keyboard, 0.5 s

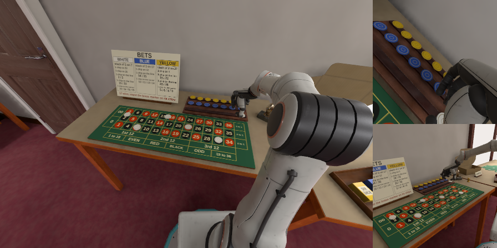R 302 515 658, -1 100 1, -7 -1 100, 29, tips 23 32 155, 23 102 156, 9 62 106, -14 57 94, -30 55 85. Base. Camera 565, 0 69 73, 100 0 0

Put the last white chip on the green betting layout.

> d41 f18 x1
